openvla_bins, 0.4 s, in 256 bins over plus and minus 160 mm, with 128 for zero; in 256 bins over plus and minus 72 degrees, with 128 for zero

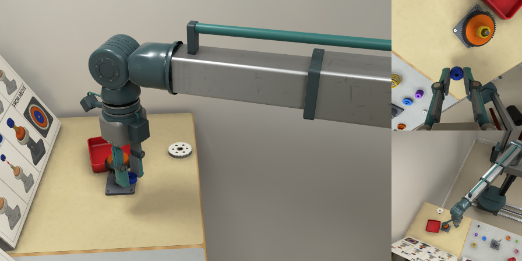R -124 80 892, 2 84 54, 61 -44 66, 25. Camera 634, -1 -84 -54

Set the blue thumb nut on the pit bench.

130 158 145 128 128 128 0
